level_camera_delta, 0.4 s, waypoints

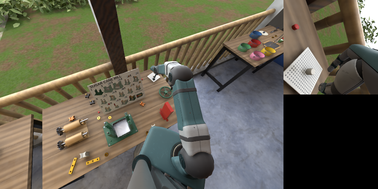R 143 774 693, 36 89 27, -60 0 80, 19, tips 15 23 124, 16 70 125, 6 44 74. Base. Head 26 61. Camera 1626, 0 87 49, 100 0 0

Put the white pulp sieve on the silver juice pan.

R490561513500499500501t501500500i500500500m500500500 B500500500
